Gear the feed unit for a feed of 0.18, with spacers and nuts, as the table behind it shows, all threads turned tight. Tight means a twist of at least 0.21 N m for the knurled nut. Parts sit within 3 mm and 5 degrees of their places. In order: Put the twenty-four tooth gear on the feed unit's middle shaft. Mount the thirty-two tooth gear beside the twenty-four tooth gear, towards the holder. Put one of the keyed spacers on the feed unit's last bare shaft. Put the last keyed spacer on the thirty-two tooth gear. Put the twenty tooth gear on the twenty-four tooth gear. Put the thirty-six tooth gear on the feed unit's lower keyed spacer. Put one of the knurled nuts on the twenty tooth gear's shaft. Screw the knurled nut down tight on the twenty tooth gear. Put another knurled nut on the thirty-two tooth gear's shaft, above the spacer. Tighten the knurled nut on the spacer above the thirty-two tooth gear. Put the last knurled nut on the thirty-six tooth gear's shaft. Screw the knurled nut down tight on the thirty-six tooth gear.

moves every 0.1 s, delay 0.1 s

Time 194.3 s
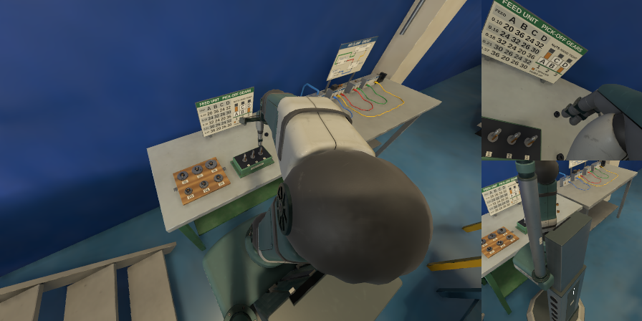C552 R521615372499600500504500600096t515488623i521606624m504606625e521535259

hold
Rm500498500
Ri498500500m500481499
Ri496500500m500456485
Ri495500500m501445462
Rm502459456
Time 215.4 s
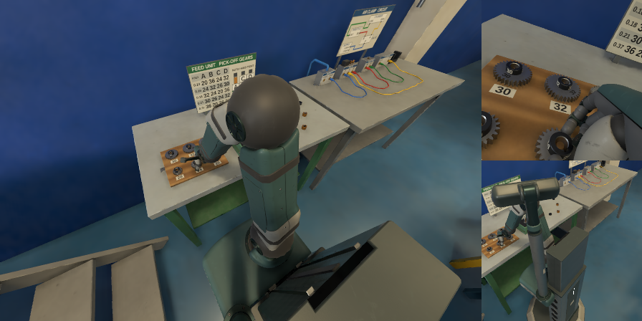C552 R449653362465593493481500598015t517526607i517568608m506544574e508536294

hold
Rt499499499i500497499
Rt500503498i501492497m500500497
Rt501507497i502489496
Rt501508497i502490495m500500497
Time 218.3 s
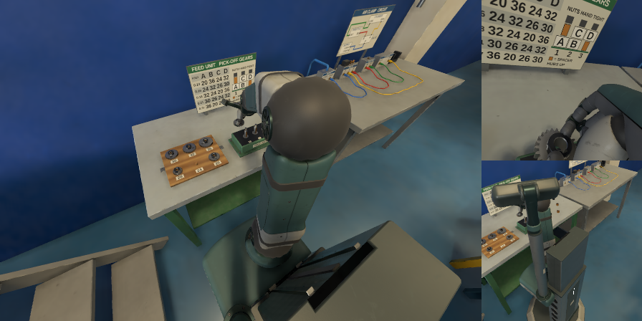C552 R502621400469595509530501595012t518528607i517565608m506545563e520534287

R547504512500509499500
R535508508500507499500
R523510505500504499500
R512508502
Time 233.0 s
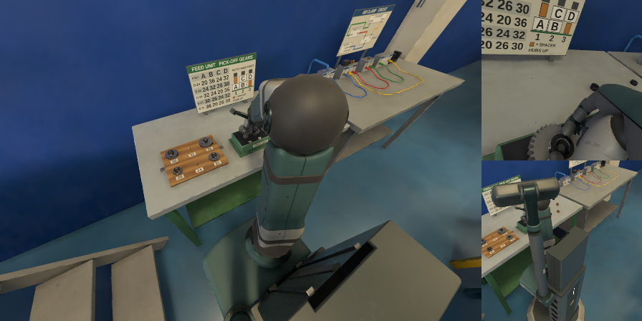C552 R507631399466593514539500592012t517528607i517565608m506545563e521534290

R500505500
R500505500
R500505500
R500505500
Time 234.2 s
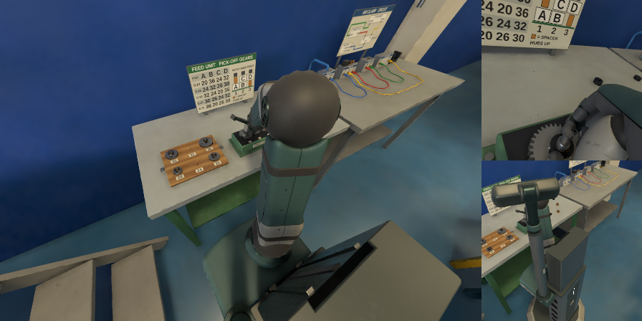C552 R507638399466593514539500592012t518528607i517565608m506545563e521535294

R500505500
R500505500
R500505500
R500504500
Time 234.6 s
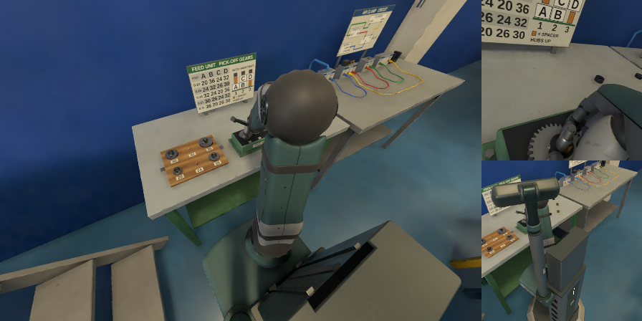C552 R507640399466593514539500592012t518528607i517565608m506545563e521536296

hold
hold
R500499500
hold
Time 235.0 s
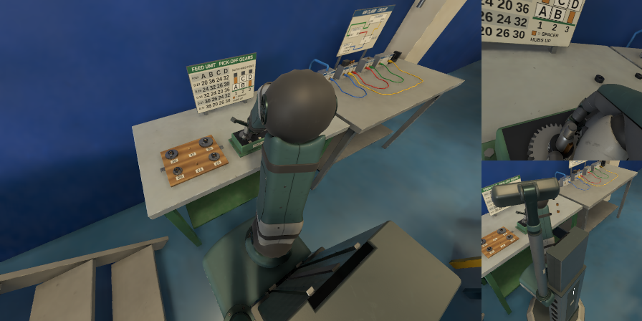C552 R507640399466593514539500592012t518528607i517565608m506545563e521536297

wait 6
R500500500t500512495i502488495
R500501500t500504499i501496499
R500502500t500499500i500501500
Rt500496500i500504500
R499501500t499494501i499506500m500500501
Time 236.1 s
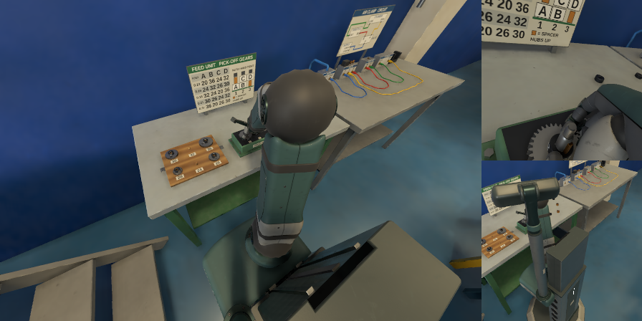C552 R507640399466593514539500592013t518527607i518565608m506545563e521536297

Rt498494499i499507499m500499505
Ri499504500m500500506
Rt498497499i500501500m500500506
Rt499500500m500500506
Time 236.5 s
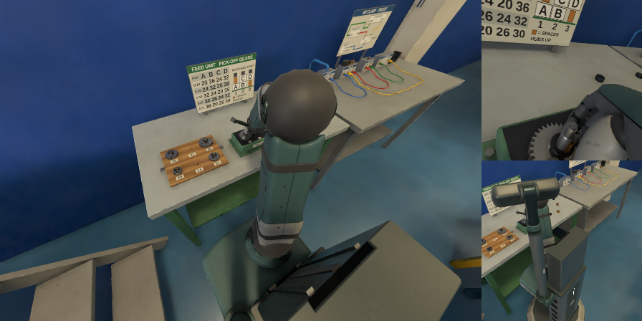C552 R507641399466593514539500592022t517521607i517572608m506544567e521536297

Rt500502500i500499500m500499505
R500499500t501505499i501496499m500499501
Rt501505499m500500497
R500498500t501500500i500501500m500500501
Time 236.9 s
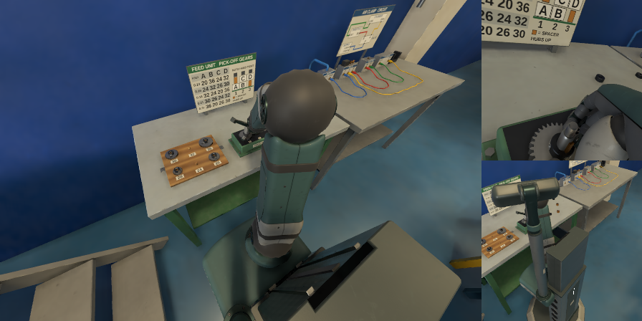C552 R507641399466593514539500592020t516522606i517571607m506543573e521536297

R500492500t500498501
R500484500
R500475499
R499470494
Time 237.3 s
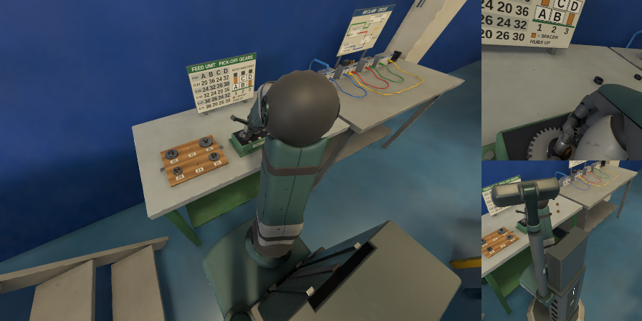C552 R507637399466593514539500592020t517522606i517571607m506543574e521535294

R498469483500499500500
R497473472
R497482466500498500500
R497491467
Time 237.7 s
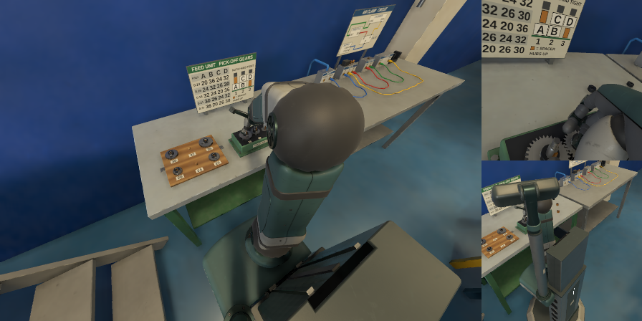C552 R506625392466593514538500592020t517522607i517571607m506543574e521533280

R497497474
R498499482
hold
R499500498
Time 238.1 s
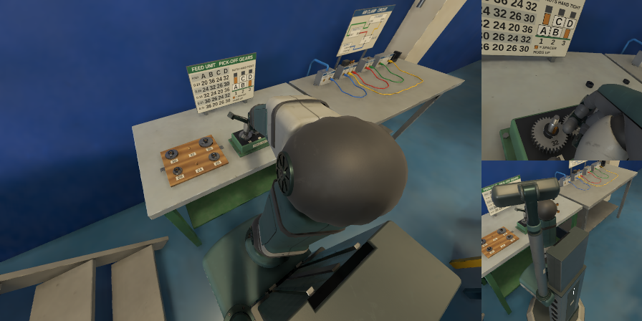C552 R506622381465593514537500593020t517522607i517571607m506543574e522533268

hold
hold
hold
B500500497
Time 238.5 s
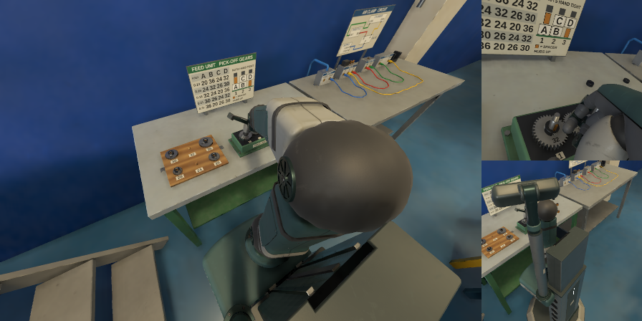C552 R505622380465593514537500593020t517522607i517571607m506543574e522534267

B499500491
B498500483
B497500477
B497500471
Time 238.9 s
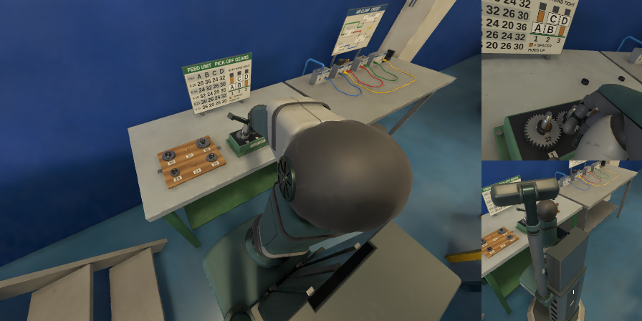C552 R505622380465593514537500593020t517522607i517571607m506543574e522534267

R501500500 B497500466
B496500460
B495500454
R500500500 B495500449
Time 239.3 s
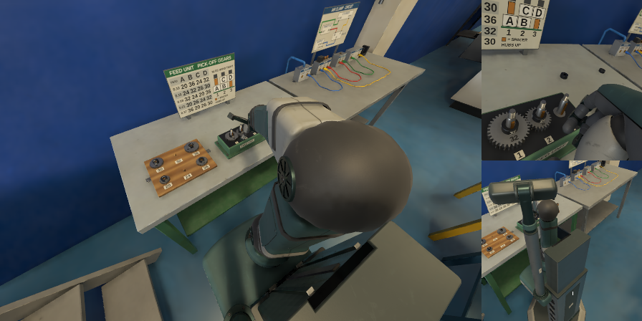C552 R506622380465593514537500593020t517522607i517571607m506543574e522534267

B494500444
B493500439
R501500500 B493500435
B493500431
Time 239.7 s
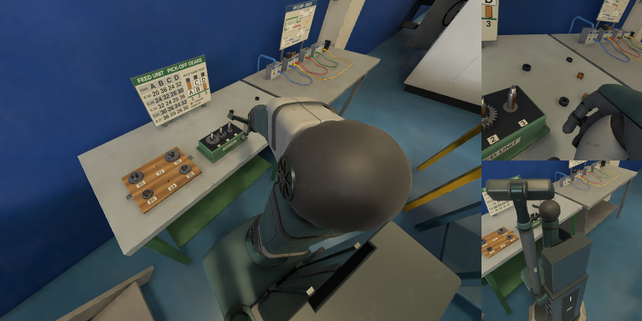C552 R506622380465593514537500593020t517522607i517571607m506543574e522534267

B493501427
B492501423
B491501421
B491501419
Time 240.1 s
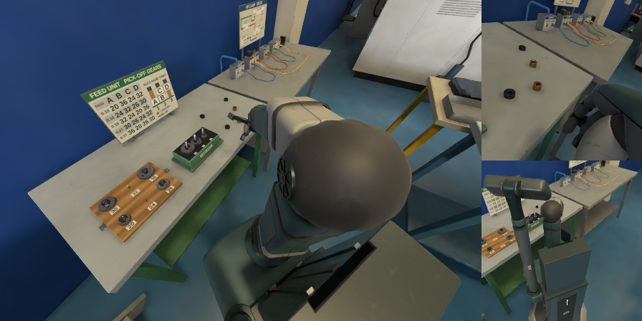C552 R506622380465593514537500593020t517522607i517571607m506543574e522534267

B491501417
B491501415
B491501414
B491501413
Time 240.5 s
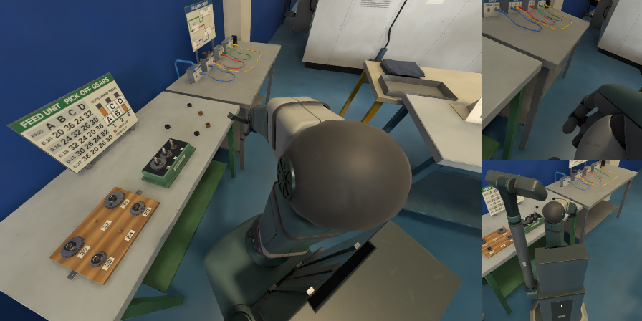C552 R506622380465593514537500593020t517522607i517571607m506543574e522534267

R501500500 B491501414
B491501414
B491501415
R500500500 B492501417
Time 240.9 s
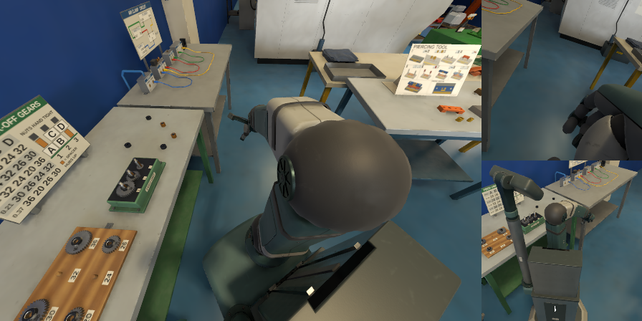C552 R506622380465593514537500593020t517522607i517571607m506543574e522534267

B492501419
B492501420
B492501423
B492501427
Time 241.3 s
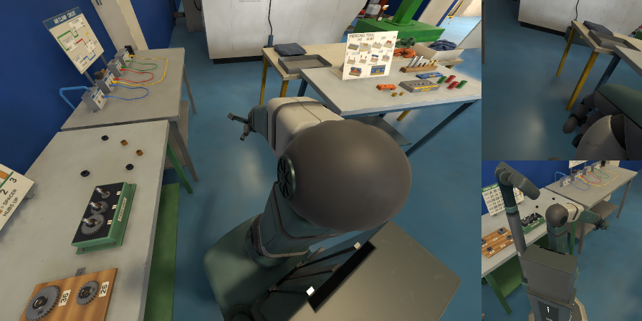C552 R506622380465593514537500593020t517522607i517571607m506543574e522534267

B492501430
B493501434
R500500500 B494501438
B494501443
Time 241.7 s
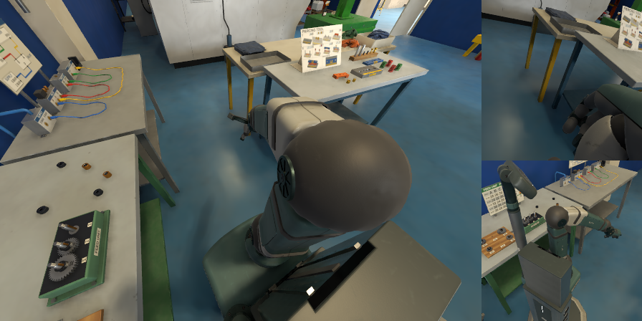C552 R506622380465593514537500593020t517522607i517571607m506543574e522534267

B495501448
B495501453
B496501458
R500500500 B496501464
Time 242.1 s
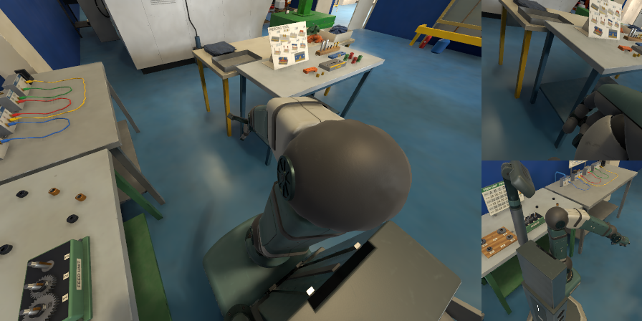C552 R506622380465593514537500593020t517522607i517571607m506543574e522534267

B497501470
B498501476
B499501482
R499500500 B499501488
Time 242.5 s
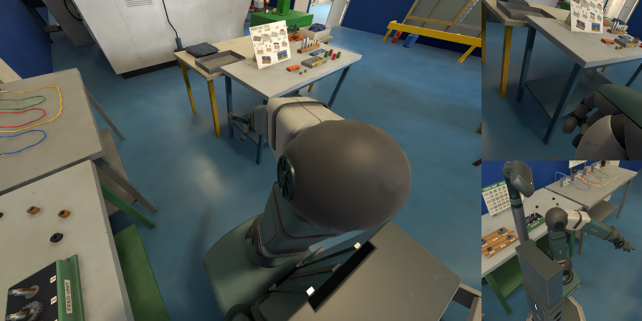C552 R506622380465593514537500593020t517522607i517571607m506543574e522534267

B500501494
B505501499
B515501500
B527501498
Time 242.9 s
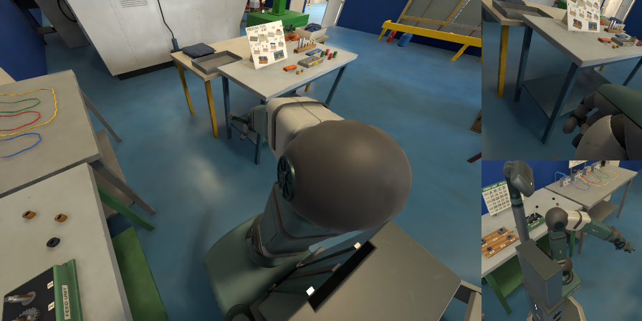C552 R505622380465593514537500593020t517522607i517571607m506543574e523534267

B539500493
B549500492
B557500493
B562499494
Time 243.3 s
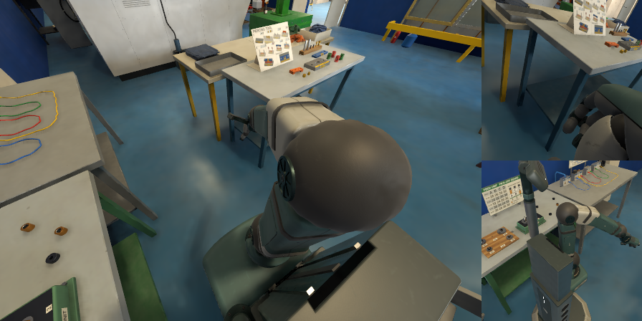C552 R505622380465593514537500593020t517522607i517571607m506543574e524534265

B565499493
B565499495
B563499497
B558499497
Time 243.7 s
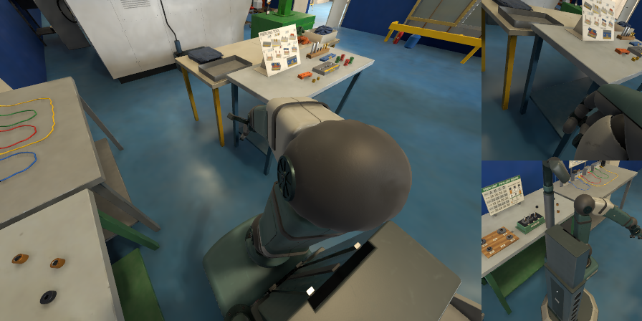C552 R505622380465593514537500593020t517522607i517571607m506543574e524534264

B551499497
B541499498
B530499499
B518499500
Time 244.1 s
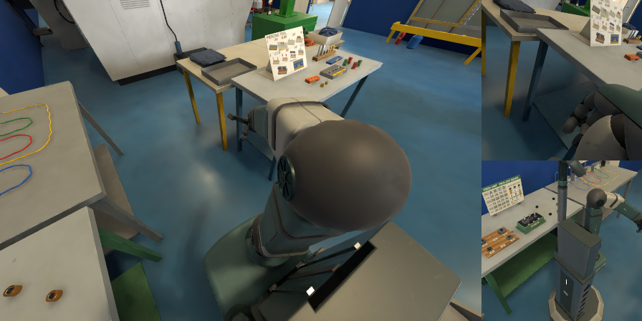C552 R505623380465593513537500593020t517522607i517571607m506543574e524534265

B507499502
B502499507
B502499514
B505499522
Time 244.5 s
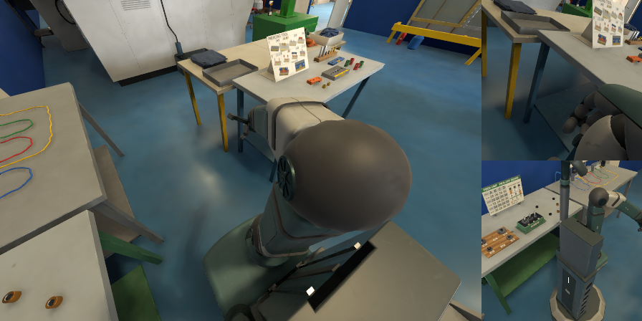C552 R505622380465593514537500593020t517522607i517571607m506543574e522534267

R499500500 B507499529
R499500500500499500500 B509499537
B511499543
B513499550
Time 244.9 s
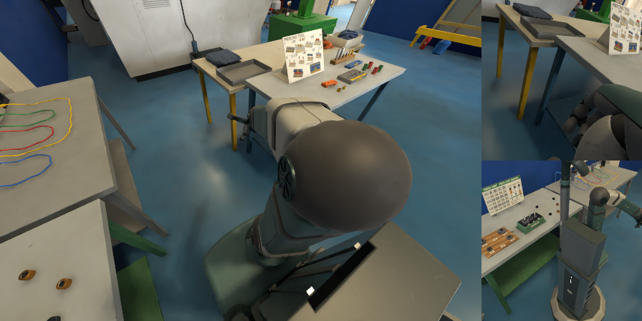C552 R505622380465593513536500593020t517522607i517571607m506543574e523534267

R500500500500500500500 B514500556
B516500563
B517500567
B518500572
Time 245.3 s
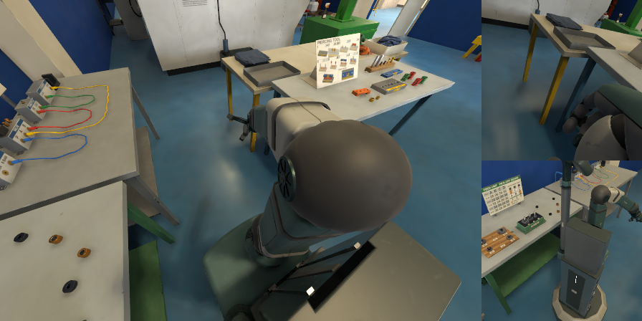C552 R505622380465593513536500593020t517522607i517571607m506543574e523534267

B519500577
B521501582
R499500500 B522501586
B522501588
